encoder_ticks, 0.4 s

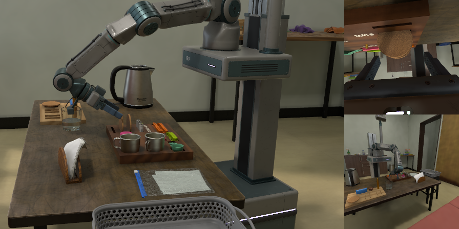R joints -18 92 -39 57 44 103 -13, 502 32 96, -82 16 -55, -19 -98 0, 92. Torso joints 438. Base. Camera 985 1555 512, -41 -88 -26, -91 41 4
1842,3092,1601,2700,2548,3225,1901,92,438,0,0,2048

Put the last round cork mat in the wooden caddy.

1872,2955,1519,2901,2609,3020,1816,92,439,0,0,2048
